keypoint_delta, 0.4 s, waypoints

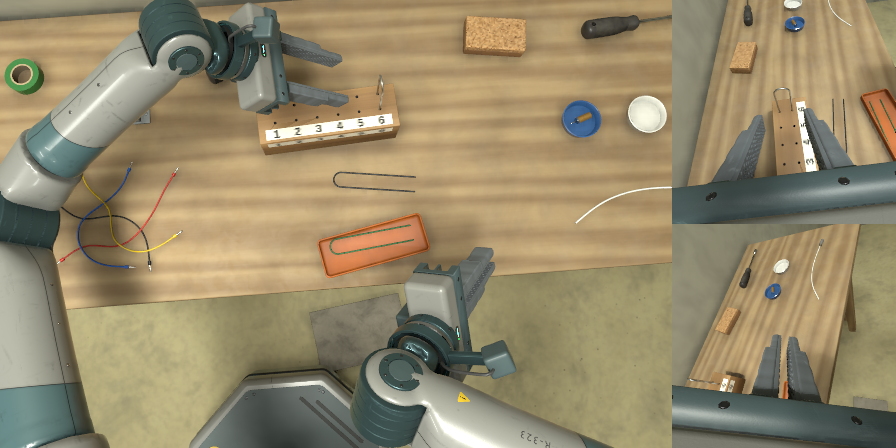R 190 695 50, 53 66 54, 22 51 -83, 9. L -1 765 327, 70 71 11, 15 0 -99, 53. Camera 956, 0 99 14, 100 0 0

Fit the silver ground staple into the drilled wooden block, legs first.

R500500500499498504501503497 L483472498501500499501500499
